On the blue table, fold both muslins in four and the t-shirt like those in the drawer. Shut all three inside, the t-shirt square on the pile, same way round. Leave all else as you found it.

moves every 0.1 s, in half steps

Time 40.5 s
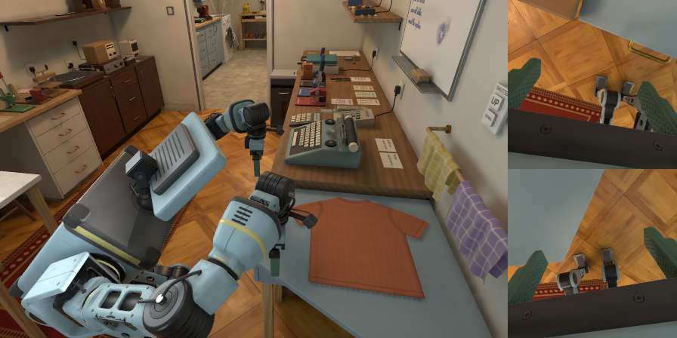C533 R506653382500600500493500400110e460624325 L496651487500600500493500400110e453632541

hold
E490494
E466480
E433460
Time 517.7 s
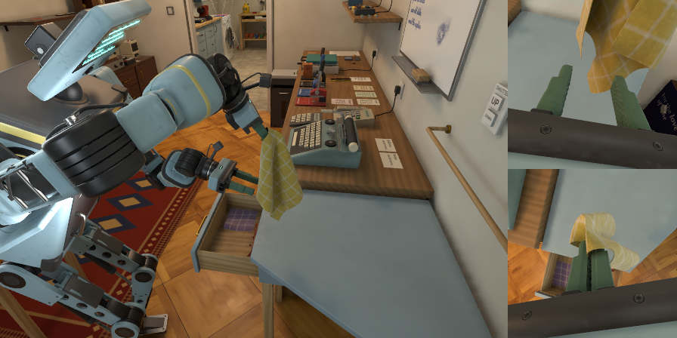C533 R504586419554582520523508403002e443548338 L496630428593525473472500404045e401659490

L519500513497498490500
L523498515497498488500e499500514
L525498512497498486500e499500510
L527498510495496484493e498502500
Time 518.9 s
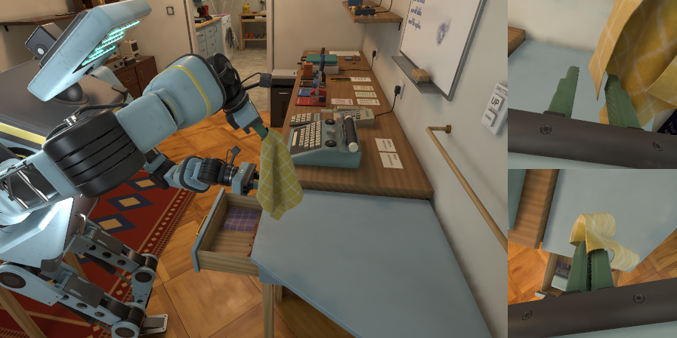C533 R504586419554582520523508403002e443548338 L513629429597508476476500403031e406656488

hold
L502500498
hold
L500500500
hold
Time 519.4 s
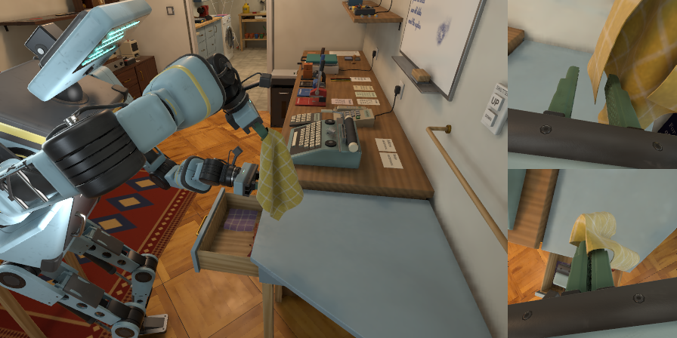C533 R504586419554582520523508403002e443548338 L514629428597508476476500403031e407656487

L502504500
L506506498500500500493
L508508497
L508508497
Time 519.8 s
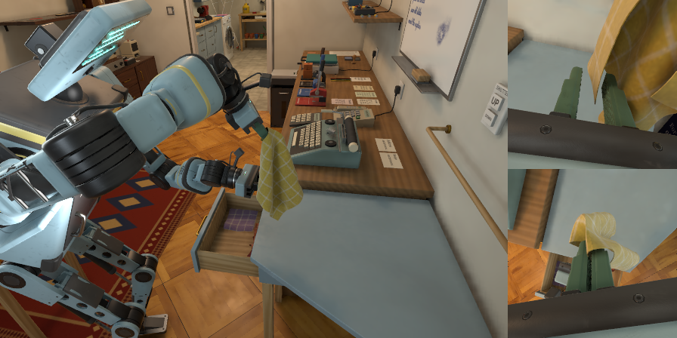C533 R504586419554582520523508403002e443548338 L516631428597508476476500403024e407656487

hold
hold
hold
L500500500500500500492
hold
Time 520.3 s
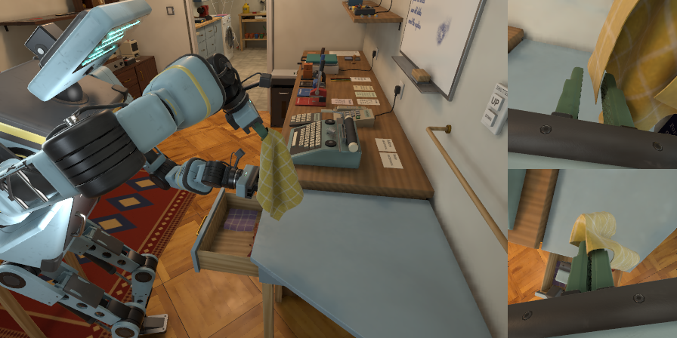C533 R504586419554582520523508403002e443548338 L516631428597508476476500403016e407656486

hold
hold
L500500500500500500493
hold
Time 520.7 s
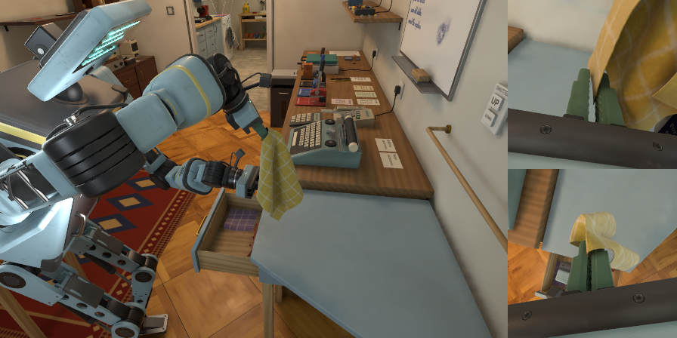C533 R504586419554582520523508403002e443548338 L516631428597508476476500403008e407656486

hold
hold
L500500500500500500492
hold
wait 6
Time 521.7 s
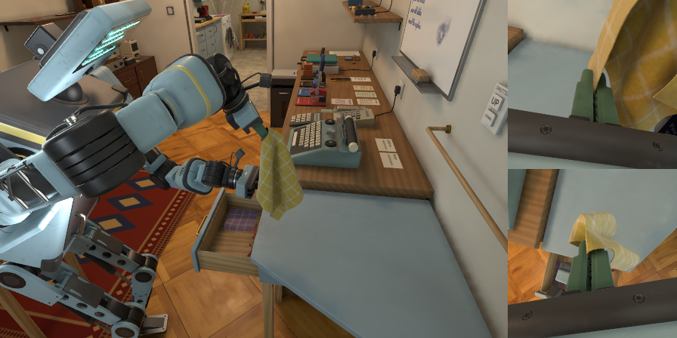C533 R504586419554582520523508403002e443548338 L516631428597508476476500403001e407656486

R496500498502500500500 L498498500504502500500
R492500494502498502500 L498496502508506500500
R489500489504498504500 L496494502512510501500
R485500487504498504500 L494494502516512501500
